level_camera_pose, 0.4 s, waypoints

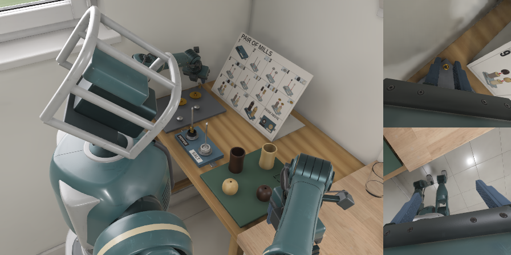R 204 653 394, 0 100 0, 32 0 -95, 110. L 52 922 1394, 20 84 51, 93 0 -37, 26. Base. Camera 977, 1 66 75, 100 -2 0
R551663348500600500532500405110 L513730598520584551593500463026 B500500500

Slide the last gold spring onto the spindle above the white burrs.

L513736599 B500499500
